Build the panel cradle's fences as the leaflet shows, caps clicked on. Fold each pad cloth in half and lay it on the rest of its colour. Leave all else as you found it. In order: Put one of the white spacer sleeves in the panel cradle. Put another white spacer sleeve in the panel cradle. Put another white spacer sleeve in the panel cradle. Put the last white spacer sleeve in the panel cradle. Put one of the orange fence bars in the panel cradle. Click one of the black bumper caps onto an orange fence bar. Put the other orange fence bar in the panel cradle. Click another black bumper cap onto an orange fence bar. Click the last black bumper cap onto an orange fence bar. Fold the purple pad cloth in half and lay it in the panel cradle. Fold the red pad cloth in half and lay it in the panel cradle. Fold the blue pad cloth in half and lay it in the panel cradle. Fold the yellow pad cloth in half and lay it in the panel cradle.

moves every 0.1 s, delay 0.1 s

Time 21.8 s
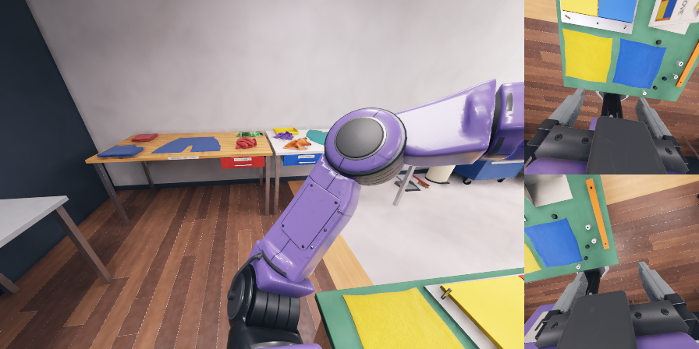C529 R609555142500600500507500400094e537515184 L602552262500600500507500400094e538521310 E586529

E478506
E451515
E418525
E386534
E360542
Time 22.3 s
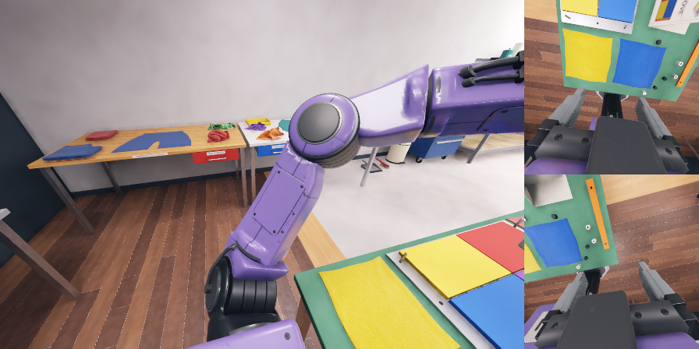C532 R624553167500600500527500404094e546514193 L593551282500600500527500404094e520520316 E574532

E342547
E334550
E334550
E345547
E364541
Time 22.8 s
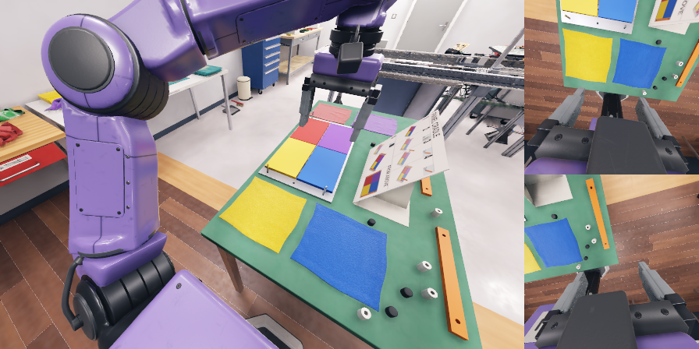C546 R631549277500600500588500453094e558509238 L526546334500600500588500453094e451515305 E528546

E392532
E426522
hold
hold
hold
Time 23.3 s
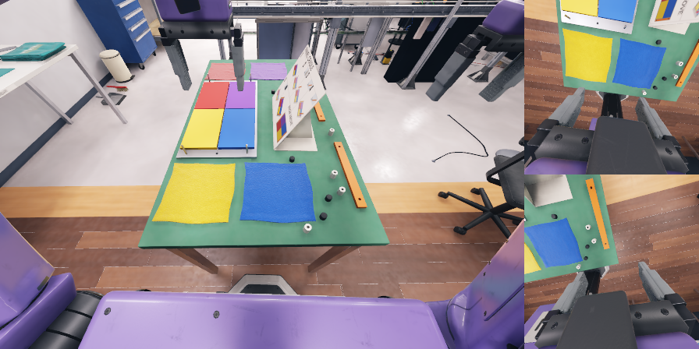C554 R596546333500600500600500498094e548507265 L477544337500600500600500498094e423512277 E501554

hold
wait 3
R498505501 L504505497500501500500
R496511502500500500495 L508511495500503500495
R493519505 L515520490500505500500
R491526507500500500495 L520527487500507500495
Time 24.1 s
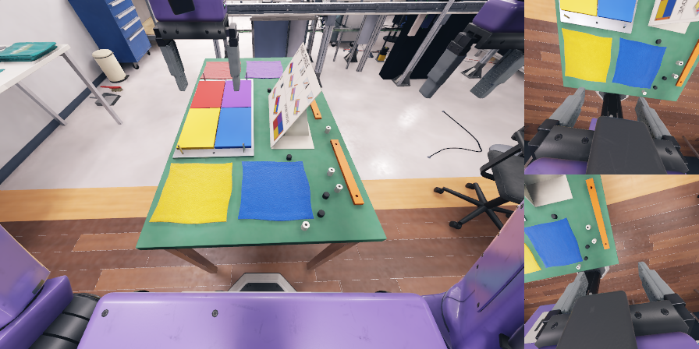C554 R595547334500600500600500500093e548507266 L476544336500600500600500499093e422512276 E500554

R488535509e491503502 L528536483500509500500
R486542510500499500495e492503502 L533544480500510500495e498507509
R484547511e496501500 L537549477500512500500e501508512
R483550512500499500495e501500500 L539551476500512500495e504509514
R483550512e507498500 L539551475500513499500e508508515
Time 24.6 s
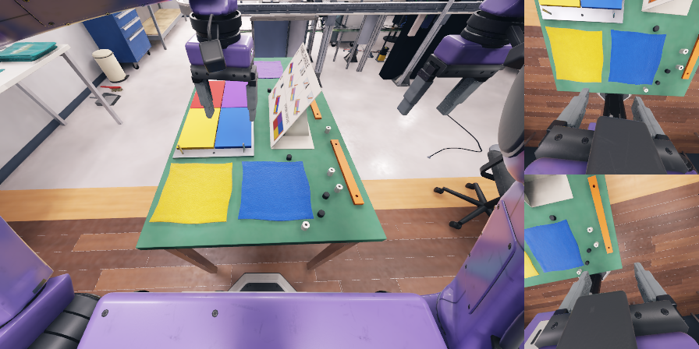C554 R590560337500600500600500500079e544508267 L487558330499600500599501488079e422514278 E500554

R483550512500500500495e507499503 L539551475500513499495e512509516
R483549512e509500505 L539551475500513499500e515509517
R482550512501499500495e507502508 L539551475500513500495e520510518
R482550512e510503510 L539552475500512500500e523511518
R482550512501499500495e508505513 L539552475500512500495e527512519
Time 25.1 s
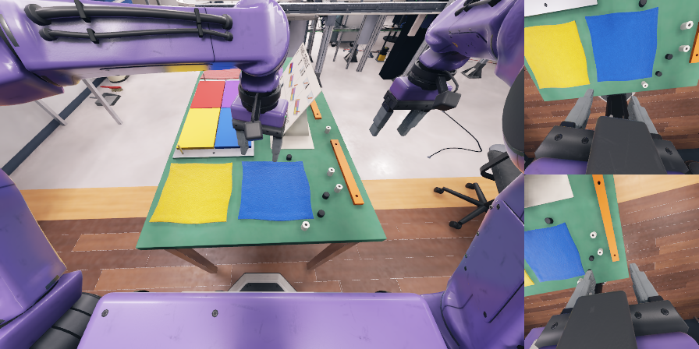C554 R584580342500600499600500501064e547508268 L502578320500600500596501471064e426517284 E500554

R483549512 L539551475500512499500
R483549511500499500495 L539551475500513499495
R483549511e501512521 L539551475500513499500
R482550512500499500495e504513522 L539552476500513499495
R482550512e505514523 L539552476500512499500
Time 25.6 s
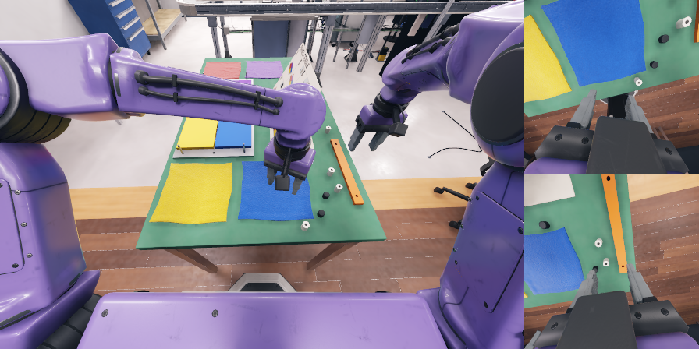C554 R578597346500600500600500502054e548511275 L515596312499600500590501457054e438522291 E500554

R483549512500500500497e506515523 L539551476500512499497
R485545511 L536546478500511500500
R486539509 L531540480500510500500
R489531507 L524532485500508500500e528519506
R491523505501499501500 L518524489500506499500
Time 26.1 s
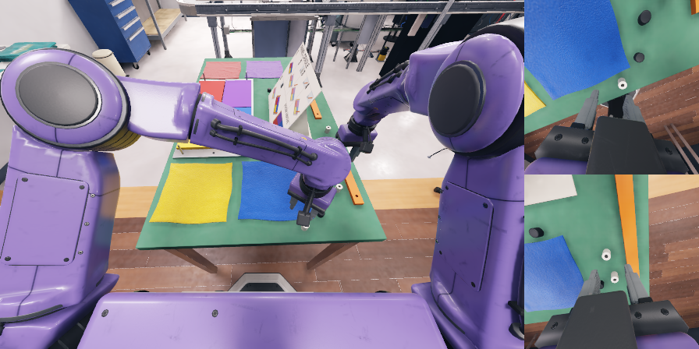C554 R571615351501600499600500502046e550517283 L530615303499600500582500443046e454529295 E500554

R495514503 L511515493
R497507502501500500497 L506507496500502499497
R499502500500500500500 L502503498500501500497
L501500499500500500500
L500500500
